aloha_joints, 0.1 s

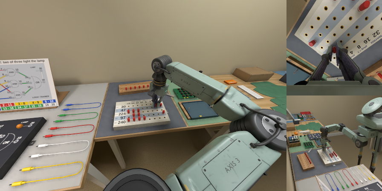R joints 78 103 -74 112 -72 99 -97, 631 -149 55, 0 0 -100, 72 70 0, 9. Torso joints 522. Base. Head -8 40. Camera 238 -12 462, 76 -11 -64, -14 -99 0
[1.369, 1.794, -1.293, 1.955, -1.257, 1.734, -1.698, 0.08, 0.522, 0.000, 0.000, 0.000, -0.142, 0.694]

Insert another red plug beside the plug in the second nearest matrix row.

[1.366, 1.785, -1.309, 1.957, -1.266, 1.728, -1.701, 0.00, 0.520, 0.000, 0.000, 0.000, -0.142, 0.694]
